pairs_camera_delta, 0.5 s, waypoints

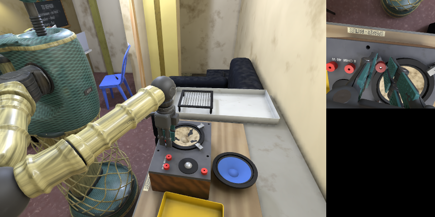R 17 125 743, 8 83 56, 40 -54 74, 27. Base. Camera 1551, -8 -83 -56

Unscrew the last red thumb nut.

position x=+0 y=+0 z=+0 rotation rx=+4.3 ry=+47.4 rz=+32.0 | base forward=+0 left=+0 turn_left=+0.0
